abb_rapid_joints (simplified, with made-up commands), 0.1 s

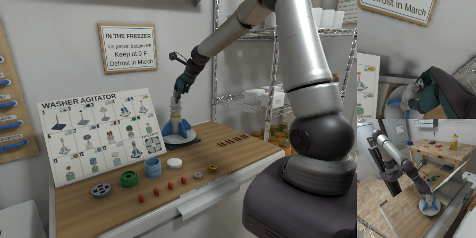R joints 25 26 13 89 3 25 19, 653 -106 223, 16 31 -94, 86 -50 -1, 24, tips 15 18 124, 15 70 125, 7 45 63, -10 43 56, -22 42 51. Torso joints 682. Base. Camera -32 487 432, 71 -63 -33, -67 -74 -4
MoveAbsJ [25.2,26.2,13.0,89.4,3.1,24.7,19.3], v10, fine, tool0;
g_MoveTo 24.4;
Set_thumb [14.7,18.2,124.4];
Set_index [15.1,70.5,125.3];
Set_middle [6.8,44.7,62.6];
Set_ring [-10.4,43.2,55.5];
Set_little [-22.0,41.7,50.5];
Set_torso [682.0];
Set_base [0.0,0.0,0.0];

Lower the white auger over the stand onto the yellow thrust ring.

MoveAbsJ [25.2,26.3,13.0,89.3,3.1,24.7,19.3], v10, fine, tool0;
g_MoveTo 10.5;
Set_thumb [14.8,20.1,123.9];
Set_index [15.1,68.9,124.8];
Set_middle [6.8,44.8,62.5];
Set_ring [-10.2,42.6,55.6];
Set_little [-21.4,41.2,51.3];
